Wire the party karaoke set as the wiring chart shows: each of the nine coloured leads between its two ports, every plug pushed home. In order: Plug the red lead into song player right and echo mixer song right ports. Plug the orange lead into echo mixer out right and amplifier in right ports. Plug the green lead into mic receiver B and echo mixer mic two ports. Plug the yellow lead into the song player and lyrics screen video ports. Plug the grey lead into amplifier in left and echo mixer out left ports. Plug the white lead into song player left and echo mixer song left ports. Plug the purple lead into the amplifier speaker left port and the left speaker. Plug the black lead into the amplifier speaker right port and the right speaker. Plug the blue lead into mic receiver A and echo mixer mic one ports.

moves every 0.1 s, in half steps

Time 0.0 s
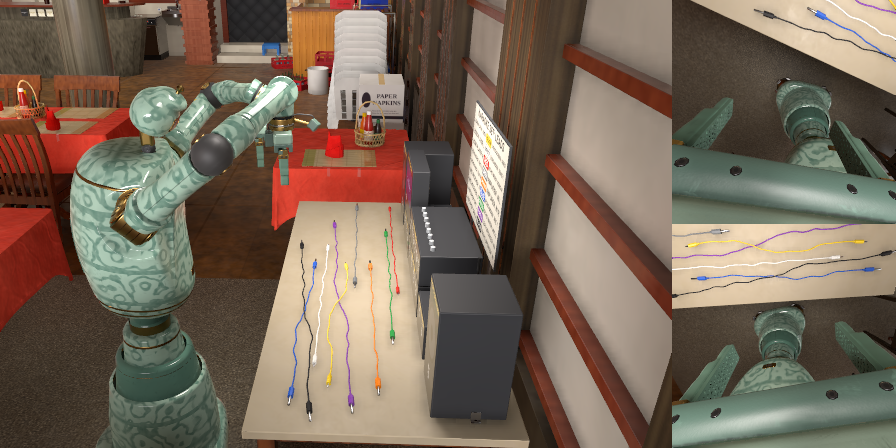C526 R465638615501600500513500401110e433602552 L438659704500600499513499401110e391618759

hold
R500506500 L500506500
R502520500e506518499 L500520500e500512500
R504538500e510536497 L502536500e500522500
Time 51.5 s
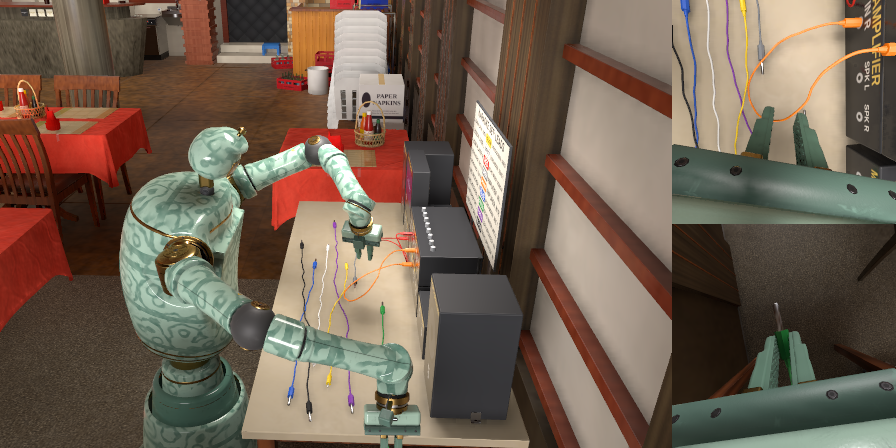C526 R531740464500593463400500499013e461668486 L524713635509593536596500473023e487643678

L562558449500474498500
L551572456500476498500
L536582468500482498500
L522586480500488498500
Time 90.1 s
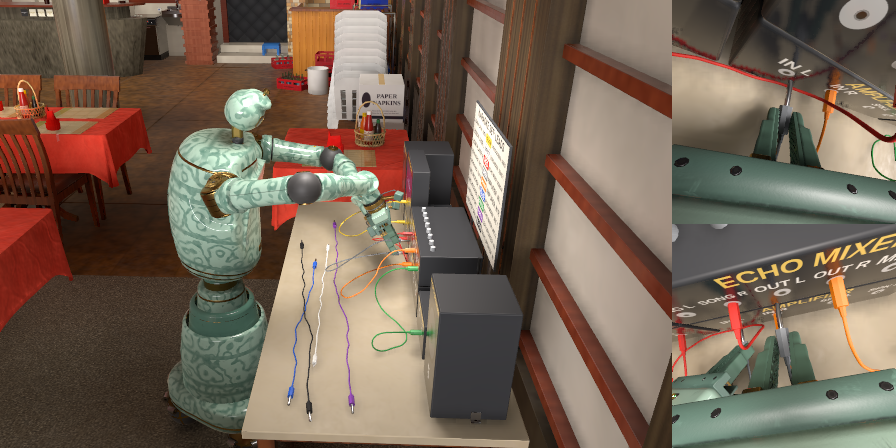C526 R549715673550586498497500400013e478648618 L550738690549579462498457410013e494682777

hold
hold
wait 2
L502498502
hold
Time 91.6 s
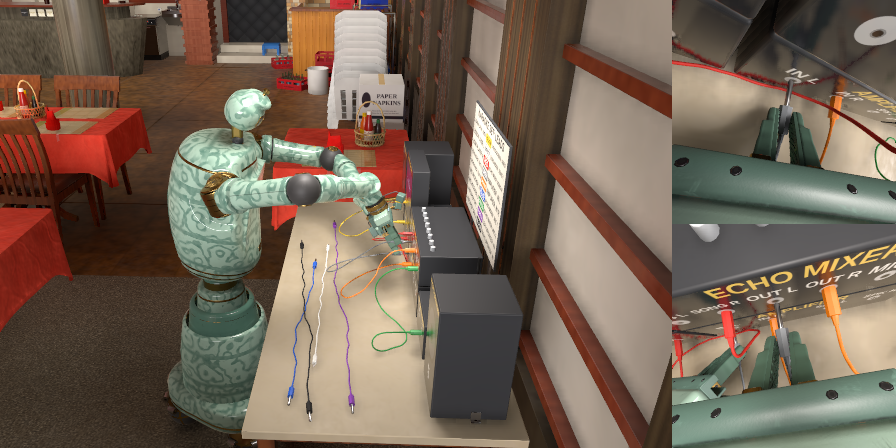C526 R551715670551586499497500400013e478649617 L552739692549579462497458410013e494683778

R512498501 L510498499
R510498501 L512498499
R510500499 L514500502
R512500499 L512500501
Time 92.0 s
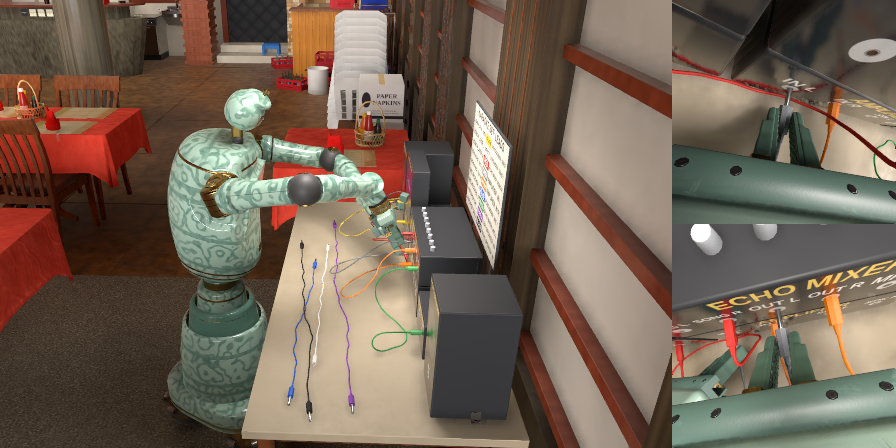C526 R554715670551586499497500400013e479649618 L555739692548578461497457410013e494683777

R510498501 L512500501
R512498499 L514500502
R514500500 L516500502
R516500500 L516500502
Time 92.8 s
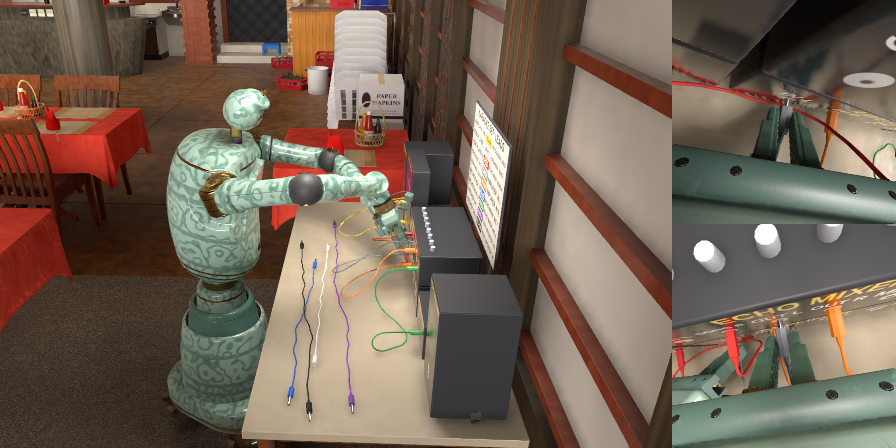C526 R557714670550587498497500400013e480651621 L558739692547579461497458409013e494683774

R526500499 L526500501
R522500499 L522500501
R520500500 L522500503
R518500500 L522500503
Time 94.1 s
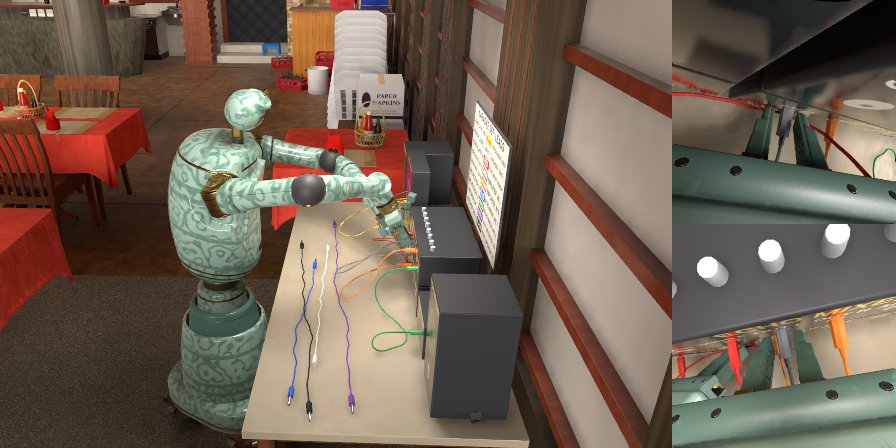C526 R559714670551586498497500400023e481651621 L560739692548579462497458409023e494683773

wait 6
L498498500
hold
hold
hold
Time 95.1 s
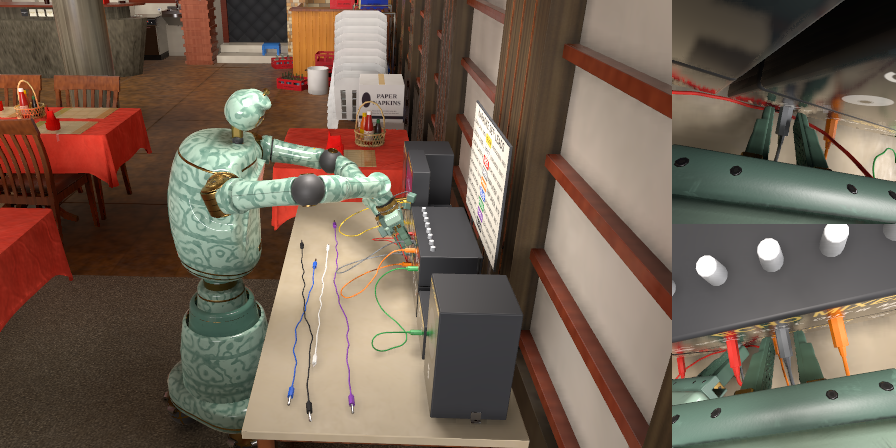C526 R559715670551586498497500400023e481651621 L560739692548579462497458409023e494683773

R488478501500502500500 L483484508500498500500
R472456499500504500500 L464470514502494500500
R455440491500510500500 L438470517504488502500
R443442473500518502500 L416480514506480503500
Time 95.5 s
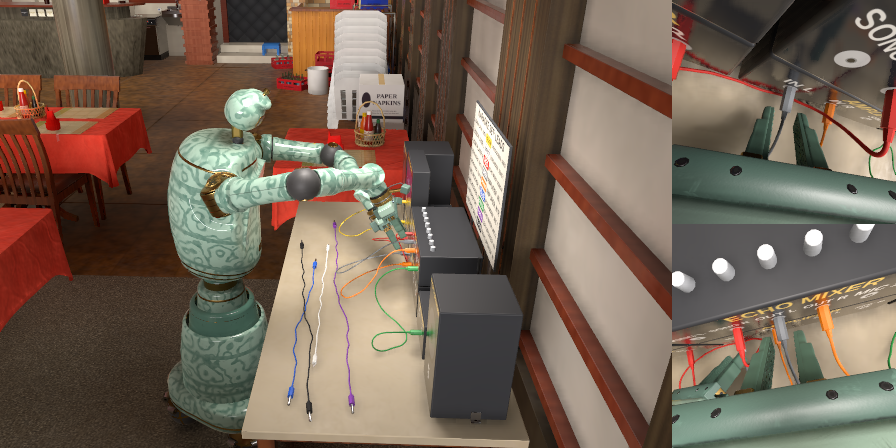C526 R553706669551586496492500400023e478646619 L551735695550580466503459409023e495679778

R442470443500528504500 L406488515508472503500
R443498417500534504500 L405492517509468505500
R443516403500536504500 L415494520509466505500e501474488
R441516401502538504500 L427496522509464507500e501466478
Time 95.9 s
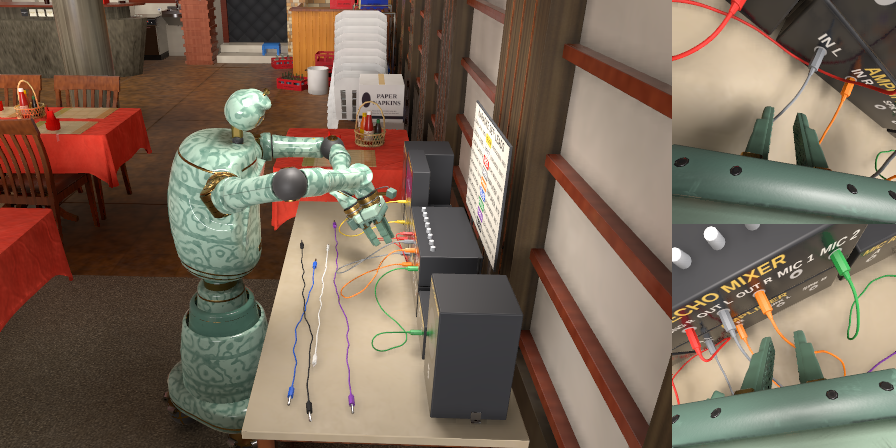C526 R541705652547587485469500405023e470642609 L533733698554582482525465410023e495673779

R441514403502538504500 L441498525509464507500e500458468
R441510403502538504500 L451500526509464507500e500460468
R441510401500536504500 L455502527509464507500e499474470
R441506401500536504500 L457502525509464509500e499484472
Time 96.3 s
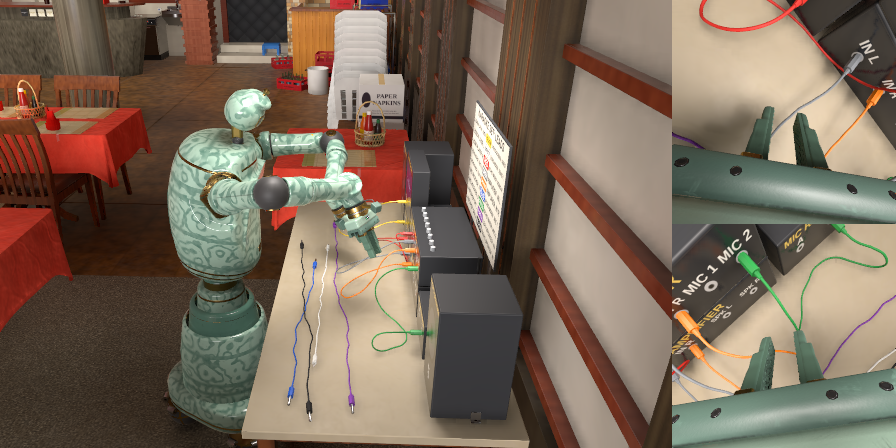C526 R529708632540588475446500416023e458643597 L523733704552585501548471417023e495665774

R441502403502538504500e442524449 L457500525509464509500
R439500402502538504500e438532448 L457500527507462509500
R439502400502538504500e435542450 L457502525507462509500
R441502403502538504500e437544456 L457502525505464511500
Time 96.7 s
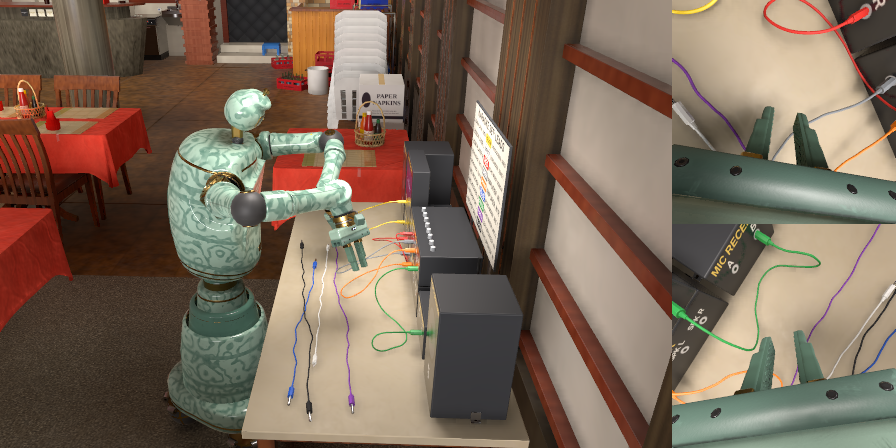C526 R517708612530590468426501433023e445650587 L514733709544588518570479432023e495663769

R441508403502538504500e436542462 L457502527505464511500
R441516405502538504500e439544469 L457502527505464511500
R440528406502540502500 L459502527505464511500
R442536409502540502500 L461502528503464510500
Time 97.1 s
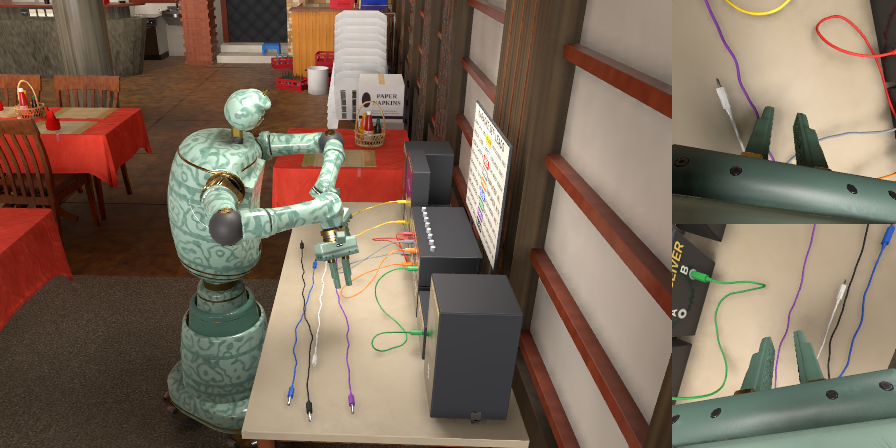C526 R505712593519591463411501455023e432659580 L506734715531590530586486451023e495664768

R446546413502538502500 L462502530503464510500
R445554417502538502500 L462502532501464510500
R449562422500538502500 L462502532501466510500
R450566426500538502500 L464502532501466512500
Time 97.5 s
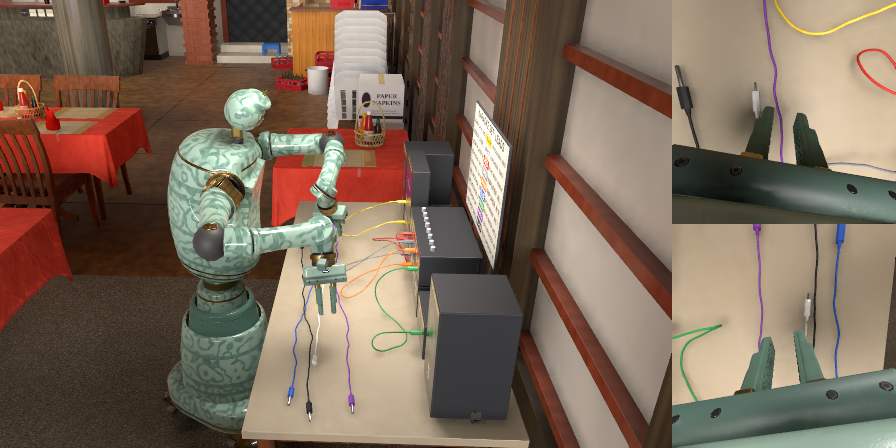C526 R495724576508592462402500481023e422669577 L498734721516592536596493474023e495666771

R454566430502536502500 L466504530499466512500
R459562439502530500500 L471506527499468510500
R471556458500522500500 L478518520499476506500
R482548478500514500500 L484530512499482506500
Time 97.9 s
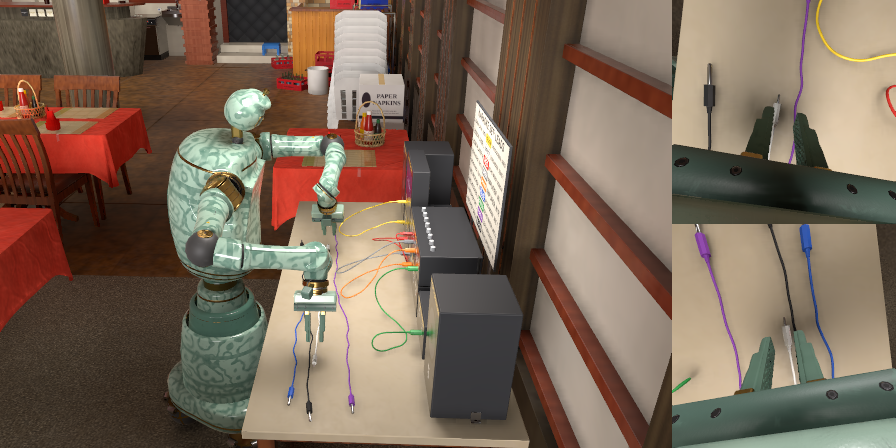C526 R488737565500593462400500500023e417673577 L493737726503593537600499495023e495670776

R493528493500506500500 L493524505500490504500e499528506
Le500516502
hold
hold
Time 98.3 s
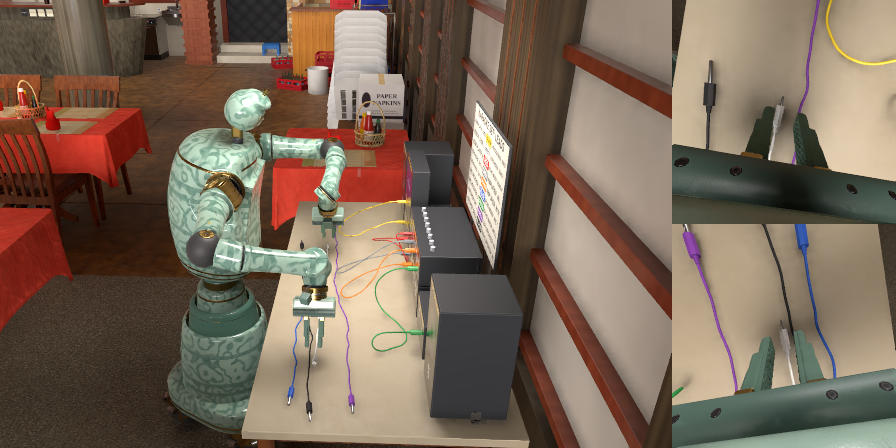C526 R487739565499593462400500502023e417673577 L492739726501593537600500498023e495674777

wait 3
R500498502
hold
hold
R500500500
hold
L498508500500500500497
L494526497
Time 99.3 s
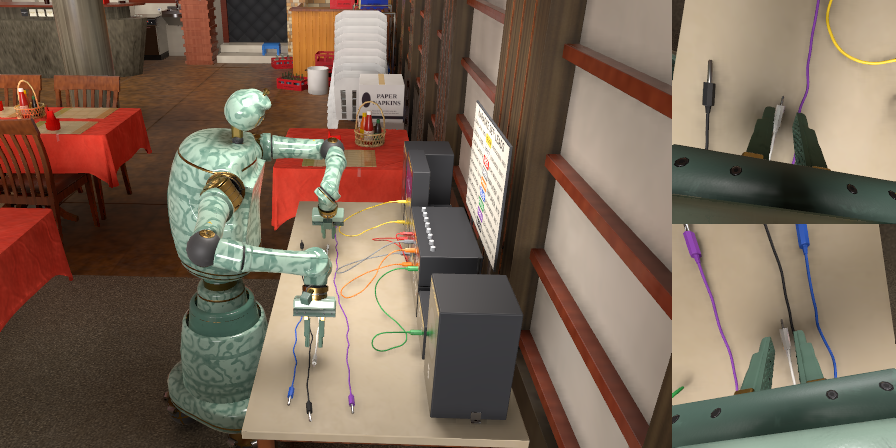C526 R487739565499593462400500502023e417673577 L492741726501593537600500498020e495674777

L494542497500502498500
L496548500
L498542500
L498532500
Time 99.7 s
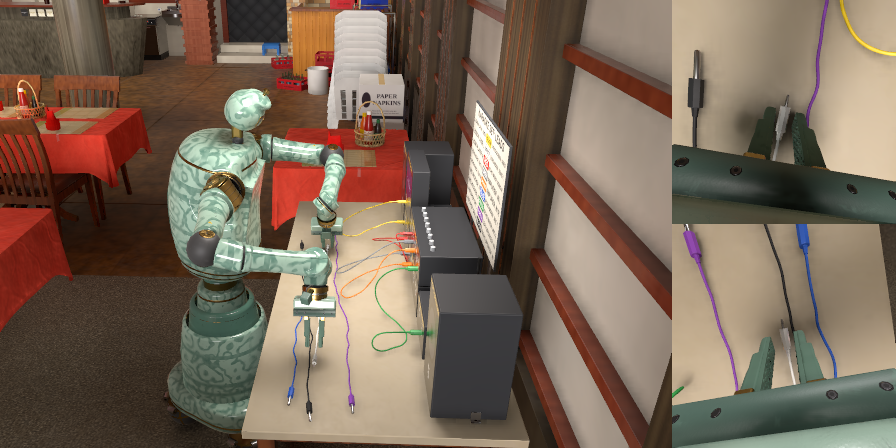C526 R487739565499593462400500502023e417673577 L492750726501593538600500497020e495680776

L498518500
L498508500
hold
L500502500500500502480
hold
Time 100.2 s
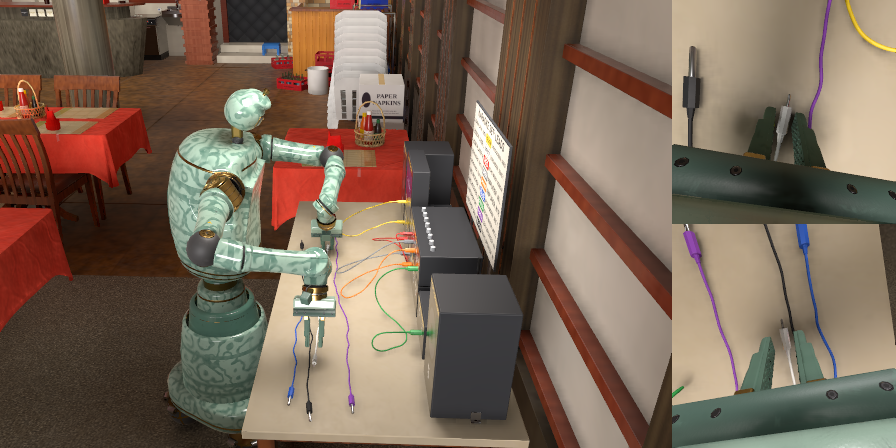C526 R487739565499593462400500502023e417673577 L492751726501593538600500497020e495681775

hold
hold
hold
hold
R500498520 L498480502
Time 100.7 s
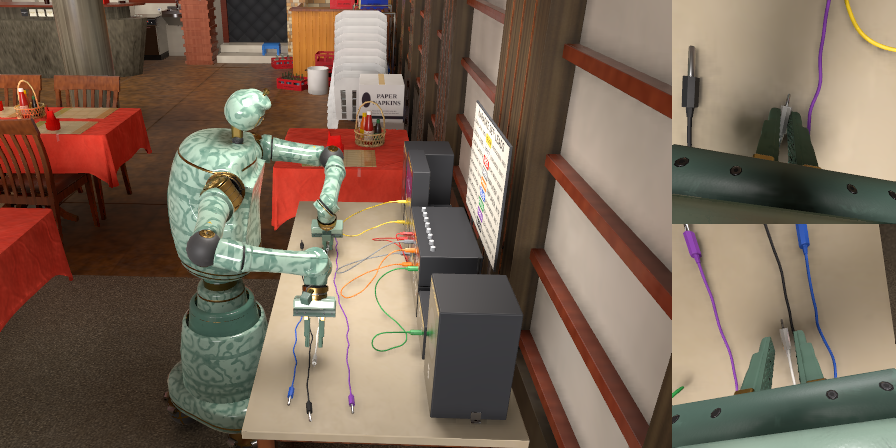C526 R487739565499593462400500502023e417673577 L492751726501593538600500497010e495681775

R501498540 L497458508
R501496561 L499446530
R502498571 L499452556500500500500
R503498581 L501468581e493476582
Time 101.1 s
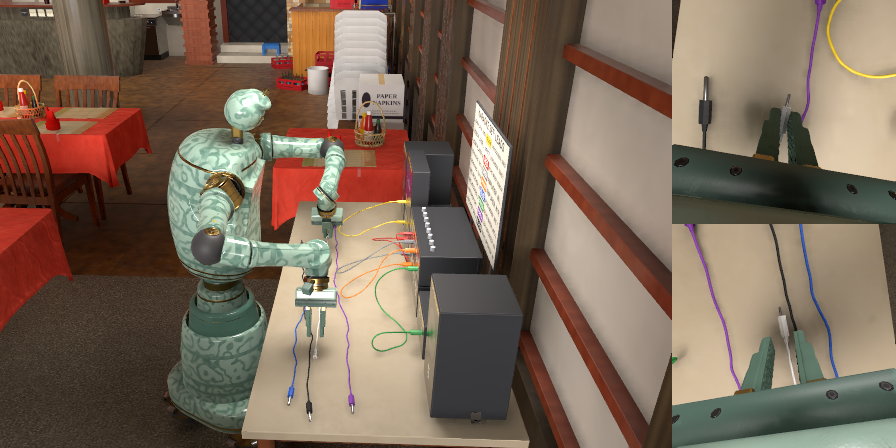C526 R488739578499593462400500502023e420672577 L492741734502593537600500497010e495674782

R504498585e536494506 L499484595e485488593
R502498587 L498494600
R500500585 L498496600
R503498579500502498500 L499496595
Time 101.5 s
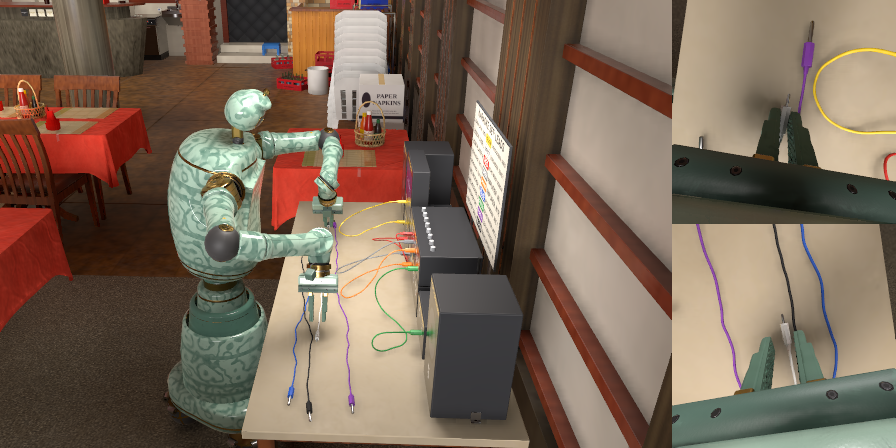C526 R488739596499593462400500502023e429670578 L492740754502593537600500497010e491671802

R504498573 L500496589
R503498561 L500496572
R501498546 L500498552
R499500526 L499498528
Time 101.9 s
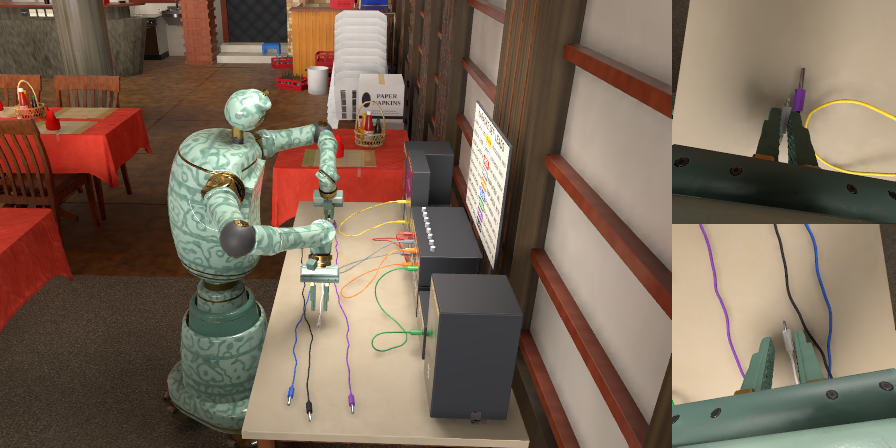C526 R489739607499592462400500502023e438668580 L493740768501593537600500497010e484669816

R499500510 L499498510
hold
hold
R500518502500500500497
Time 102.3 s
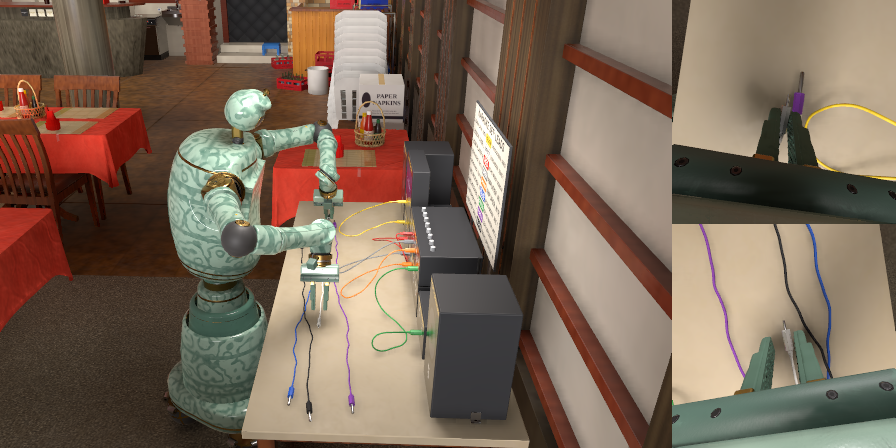C526 R489739608499593462400500503023e439668581 L492740768501593538600500497010e483668817

R500536504
R500548504500498500500
R500546502
R498536500
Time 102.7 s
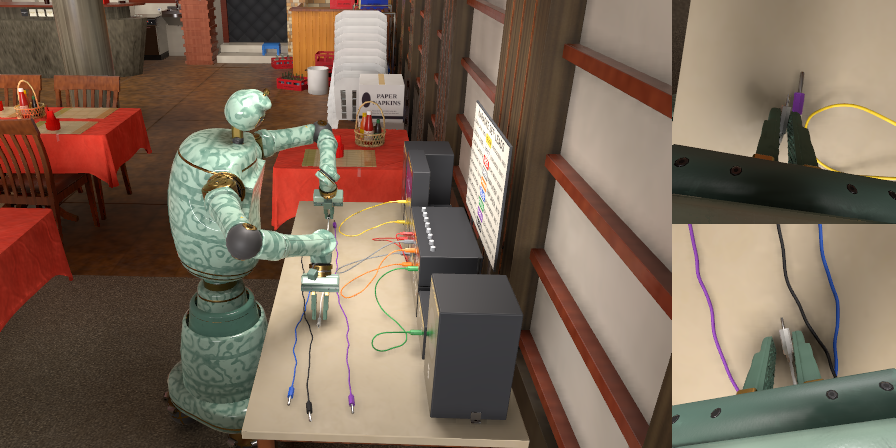C526 R489749609499593462400500502020e441671582 L492740768501593538600500497010e483668817

R498526500
hold
R498504500
hold
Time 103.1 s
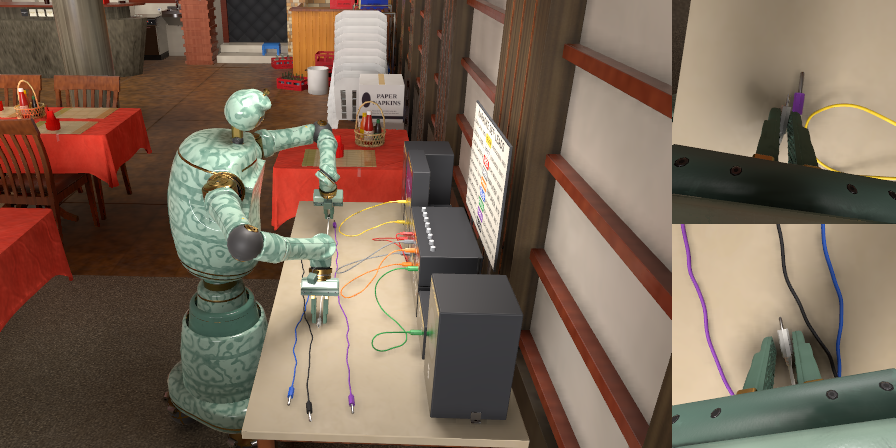C526 R489751609500593462400500502020e442672582 L492740768501593538600500497010e483668817

R498502500502500500480
hold
hold
hold
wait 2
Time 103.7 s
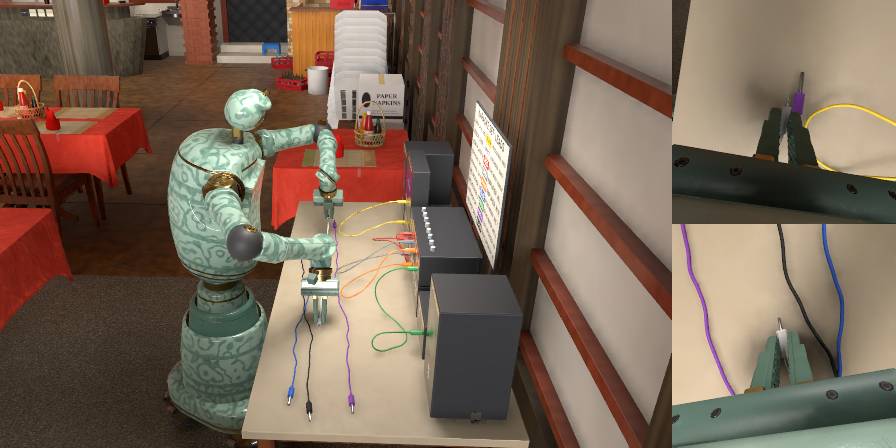C526 R489751609500593463400501502010e442672582 L492740768501593538600500497010e483668817

R500476502500496502500 L509488495500508500500
R504448504500492502500 L517474490500518502500
R514422518500484500500 L526462483500528502500
R522412533500476500500 L533456480500534502500
